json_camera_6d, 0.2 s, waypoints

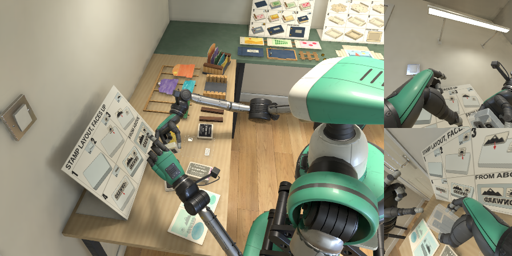R -84 77 1009, 26 91 -32, -95 29 6, 56, tips 15 12 124, 23 82 125, 6 83 125, -10 43 56, -22 42 51. L -113 65 884, -51 -39 77, 40 69 61, 72, tips 15 12 123, 16 -106 123, 6 -43 74, -10 -40 66, -21 -39 60. Base. Camera 878, 0 -72 -70
{"right": {"position": [-0.084, 0.077, 1.009], "rotation": [-0.145, -0.294, -0.945, -0.955, 0.292, 0.056], "gripper": 0.056, "thumb": [0.015, 0.012, 0.124], "index": [0.023, 0.082, 0.125], "middle": [0.006, 0.083, 0.125], "ring": [-0.010, 0.043, 0.056], "little": [-0.022, 0.042, 0.051]}, "left": {"position": [-0.113, 0.065, 0.884], "rotation": [0.766, -0.612, 0.194, 0.396, 0.688, 0.608], "gripper": 0.072, "thumb": [0.015, 0.012, 0.123], "index": [0.016, -0.106, 0.123], "middle": [0.006, -0.043, 0.074], "ring": [-0.010, -0.040, 0.066], "little": [-0.021, -0.039, 0.060]}, "base": [0.000, 0.000, 0.000]}

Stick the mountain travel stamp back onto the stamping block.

{"right": {"position": [-0.084, 0.064, 0.999], "rotation": [-0.281, -0.525, -0.803, -0.922, 0.380, 0.073], "gripper": 0.042, "thumb": [0.018, 0.051, 0.114], "index": [0.023, 0.064, 0.123], "middle": [0.006, 0.065, 0.121], "ring": [-0.010, 0.043, 0.056], "little": [-0.021, 0.042, 0.051]}, "left": {"position": [-0.088, 0.078, 0.915], "rotation": [0.767, -0.611, 0.193, 0.396, 0.689, 0.607], "gripper": 0.071, "thumb": [0.015, 0.012, 0.122], "index": [0.016, -0.106, 0.123], "middle": [0.006, -0.044, 0.074], "ring": [-0.010, -0.040, 0.066], "little": [-0.021, -0.039, 0.060]}, "base": [0.000, 0.000, -0.001]}
